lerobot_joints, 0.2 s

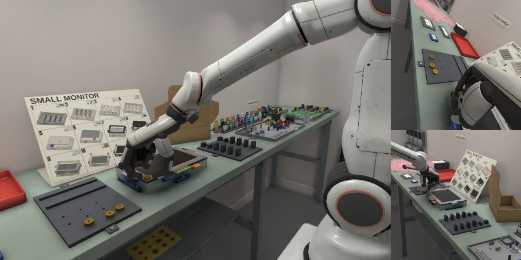R joints -10 -6 124 30 41 -75, 524 187 40, 4 2 -100, 68 73 5, 12, tips 25 43 155, 25 90 157, 9 62 105, -14 57 94, -30 56 84. Torso joints 355. Base. Camera 11 531 339, 66 -71 -25, -73 -68 -2
{"j1.pos": -10.2, "j2.pos": -6.0, "j3.pos": 123.7, "j4.pos": 29.6, "j5.pos": 40.9, "j6.pos": -75.2, "grip.pos": 9, "thumb_x.pos": 24.6, "thumb_y.pos": 43.2, "thumb_z.pos": 154.5, "index_x.pos": 24.6, "index_y.pos": 90.2, "index_z.pos": 156.5, "middle_x.pos": 9.2, "middle_y.pos": 62.2, "middle_z.pos": 105.0, "ring_x.pos": -14.2, "ring_y.pos": 57.0, "ring_z.pos": 93.7, "little_x.pos": -30.2, "little_y.pos": 55.7, "little_z.pos": 84.2, "t1.pos": 354.8, "forward.pos": 0.0, "left.pos": 0.0, "turn_left.pos": 0.0}

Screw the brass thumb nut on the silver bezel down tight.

{"j1.pos": -6.6, "j2.pos": -0.7, "j3.pos": 118.2, "j4.pos": 31.1, "j5.pos": 55.3, "j6.pos": -97.8, "grip.pos": 9, "thumb_x.pos": 24.6, "thumb_y.pos": 43.1, "thumb_z.pos": 154.5, "index_x.pos": 24.1, "index_y.pos": 90.1, "index_z.pos": 156.5, "middle_x.pos": 9.2, "middle_y.pos": 62.2, "middle_z.pos": 105.1, "ring_x.pos": -14.3, "ring_y.pos": 56.9, "ring_z.pos": 93.7, "little_x.pos": -29.9, "little_y.pos": 55.9, "little_z.pos": 83.6, "t1.pos": 354.8, "forward.pos": 0.1, "left.pos": 0.0, "turn_left.pos": 0.0}
